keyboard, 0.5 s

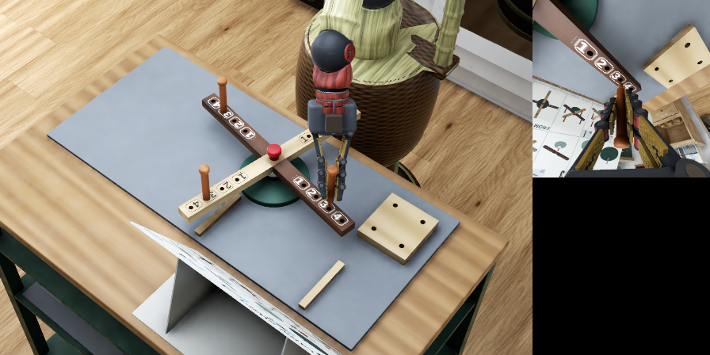R 132 1328 1070, 1 85 -53, 100 0 2, 15. Camera 2346, 0 77 64, 100 0 0

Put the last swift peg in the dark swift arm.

> f11 w1 k1 x7
